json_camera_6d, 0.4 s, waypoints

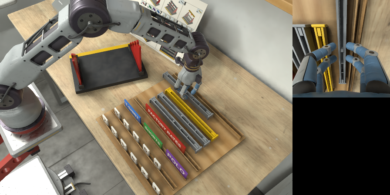R 171 -26 1088, -1 60 80, 80 -48 37, 23, tips 18 -19 146, 18 19 146, -18 19 147, -18 -20 146. Base. Camera 900, 0 -60 -80
{"arm": {"position": [0.171, -0.026, 1.088], "rotation": [-0.606, -0.639, 0.473, 0.795, -0.481, 0.369], "gripper": 0.023, "thumb": [0.018, -0.019, 0.146], "index": [0.018, 0.019, 0.146], "middle": [-0.018, 0.019, 0.147], "ring": [-0.018, -0.020, 0.146]}, "base": [0.000, 0.000, 0.000]}

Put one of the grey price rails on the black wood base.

{"arm": {"position": [0.171, -0.021, 1.094], "rotation": [-0.605, -0.640, 0.473, 0.796, -0.483, 0.365], "gripper": 0.021, "thumb": [0.018, -0.018, 0.146], "index": [0.018, 0.019, 0.147], "middle": [-0.018, 0.018, 0.147], "ring": [-0.018, -0.019, 0.146]}, "base": [0.000, 0.000, 0.000]}
